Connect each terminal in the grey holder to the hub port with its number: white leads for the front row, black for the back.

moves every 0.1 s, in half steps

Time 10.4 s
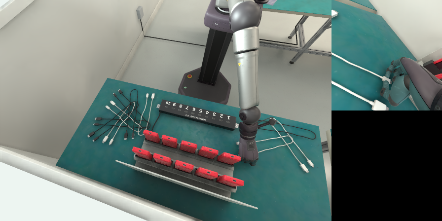C563 R581689283499600491512491401001t519534605i521557608m507544567r491540559l479540554e562585382

R500494503i500488493m500500497r500501498l500501498
R500482503
R500470503
R499462504m500501499r499501499l500501499
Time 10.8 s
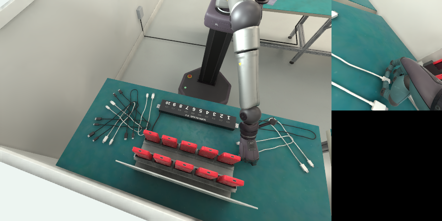C563 R581688283499600491512491401001t519534606i522556608m507544564r491541557l479541552e562584383

R498456503e484474508
R498458503e482478507
R499466502r500502499e482484507
Re489492504
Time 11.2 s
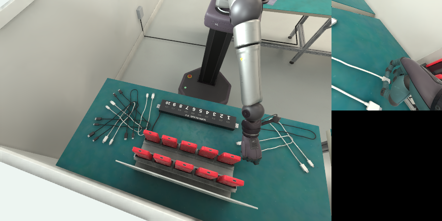C563 R581682283499600491512491401001t519534606i522556608m507545563r490542556l478542551e561579384

hold
hold
hold
hold
hold
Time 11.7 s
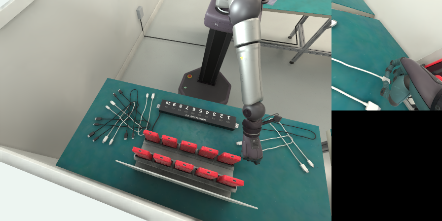C563 R581681283499600491512491401001t519534606i522556608m507545563r490543556l478542551e560579384

R499476512502508491500t501513493i499486492
R499456519503518482500t502517489i500483488
R497444520503528475500t502518489i501482488
R495446521504536471500t503520488i502480487
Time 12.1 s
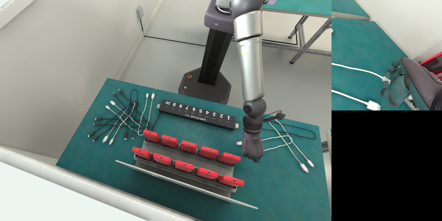C563 R581676285507599492502492400001t518534607i519557609m507545563r490543556l478542551e560574385

R493452517504540468500
R491454516502542467500
R488456516500542466500i504481486
R488456516498542466500
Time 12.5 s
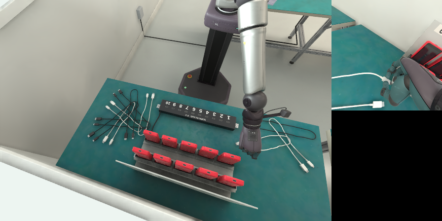C563 R580669287522597490480494402001t518534607i519556609m507545563r490543556l478542551e561566388

R487456515496542465500
R488456513493542465500
R485458514490542466500
R483460513489542467500
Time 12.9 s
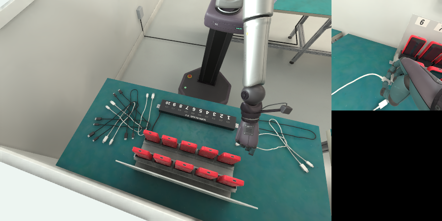C563 R579662288536591480458497409001t519534607i518556609m507545563r490543556l478542551e565559390

R483460513488542469500
R482460511485542469500
R482462511484542471500
R480462510481542471500
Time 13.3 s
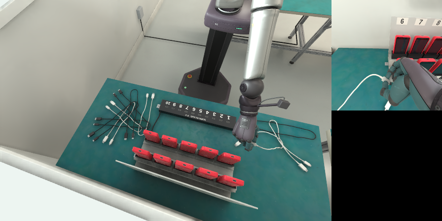C563 R577657289544583465439499421002t519534607i518556609m507545563r490543556l478542551e572553393

R480462510481542471500
R481462509480544473500
R481464509479544475500
R480466507478544476500
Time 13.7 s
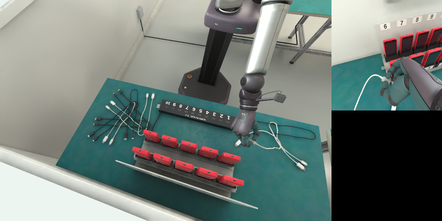C563 R575651289545572447423502437002t519534607i518556609m507545563r490543556l478542551e582551394

R481466506474544478500
R479468505473544480500
R479470505473544480500
R480470503471544481500
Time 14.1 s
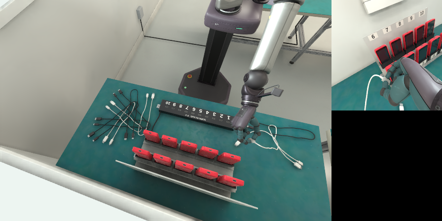C563 R571646289538559429410504456002t519534607i518556609m507545563r490543556l478542551e595552396

R480472503472544484500
R480474500471544486500
R480476500469544487500
R481478499468544489500e584560507
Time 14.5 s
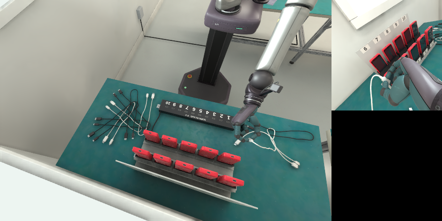C563 R568642288524545414403506476002t519534607i518556609m507545563r490543556l478542551e608557397

R481480499467544491500e575564506
R481482496467544491500t501520486e560564502
R479486495468544493500
R480488493468544493500
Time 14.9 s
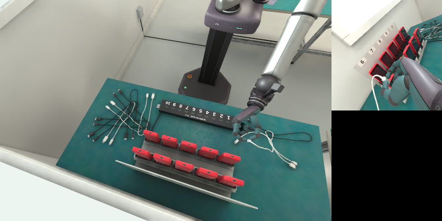C563 R564639286505528404400507497001t519534607i518556609m507545563r490543556l478542551e618566398

R479492492468544496500
R479496492467546498500
R480500490468546499500
R478504486469544502500
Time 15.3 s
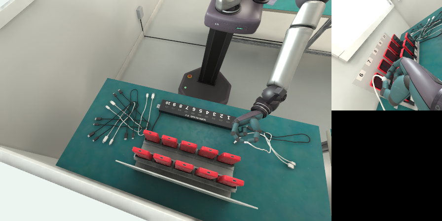C563 R561637284483512402402509519001t519534607i518556609m507545563r490543556l478542551e617574395

R469518475474538501500
R460534463479530502500
R459548458
R466554462
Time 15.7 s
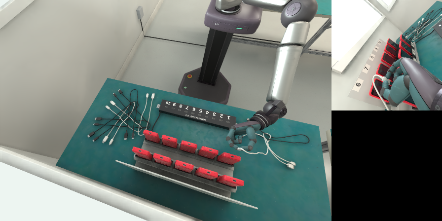C563 R555642279468502405406511532001t519534607i518556609m507545563r490543556l478542551e610587388

R479542475497504500500
hold
hold
hold
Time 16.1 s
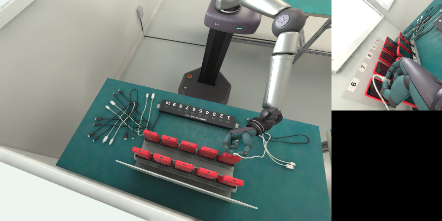C563 R553646276466501406406511533001t519534607i518556609m507545563r490543556l478542551e606594386

hold
hold
hold
Rt500520487
R499496502
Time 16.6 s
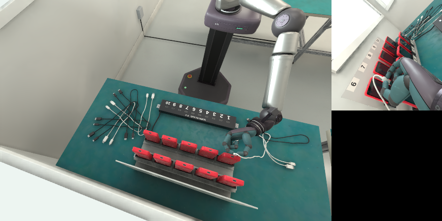C563 R553646276467501406406511533001t519534607i518556609m507545563r490543556l478542551e606594386

hold
hold
hold
hold
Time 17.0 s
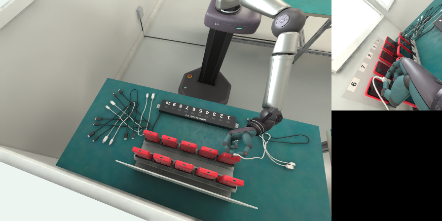C563 R553646276467501406406511533001t517534607i518557610m507545563r490543556l478542551e606594386

hold
R500500503491502506500
R500504503484504511500
R503510502481504516500
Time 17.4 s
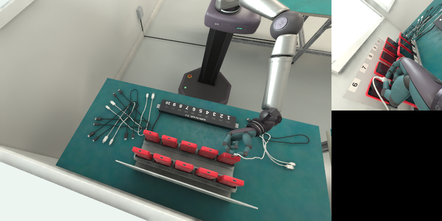C563 R553646276466496406406510534001t517534607i518557610m507545563r490543556l478542551e605597386

R503512502481504516500
R502510504
R501504506491502506500
hold
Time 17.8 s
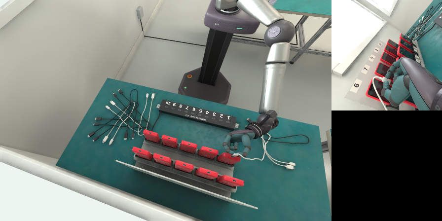C563 R554648276465488407406507535001t517534607i518557610m507545563r490543556l478542551e604605386

hold
hold
R499498502
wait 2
R498498503504498491500
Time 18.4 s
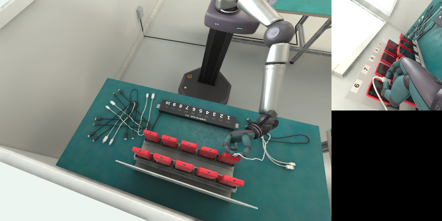C563 R554648276465487407407507535001t517534607i518557610m507545563r490543556l478542551e604606386

R499498504510496483500e516460502
R500498503510494483500
hold
hold
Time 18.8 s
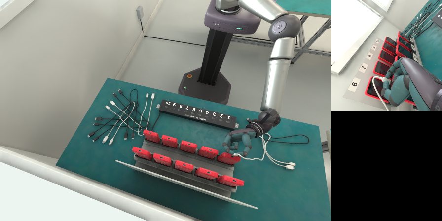C563 R554648276466494406406512533001t517534607i518557610m507545563r490543556l478542551e606600386

hold
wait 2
R499498504
R498500506503500500500
R498502506
